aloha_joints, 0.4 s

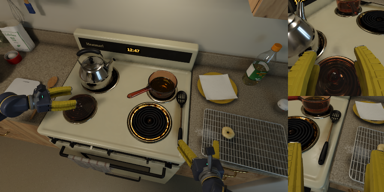R joints 52 29 -44 96 -149 65 -9, 771 -91 141, 68 54 -50, 62 -78 0, 110. L joints -5 68 6 113 -115 39 -15, 589 488 132, 84 -34 -42, -38 -93 0, 67. Camera 467 -62 816, 42 35 -83, 64 -77 0
[-0.095, 1.193, 0.101, 1.966, -2.006, 0.674, -0.269, 0.61, 0.905, 0.501, -0.763, 1.680, -2.603, 1.127, -0.155, 1.00]

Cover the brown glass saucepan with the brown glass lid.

[-0.169, 1.203, 0.164, 1.943, -1.922, 0.651, -0.343, 0.60, 0.905, 0.500, -0.764, 1.680, -2.605, 1.128, -0.154, 1.00]
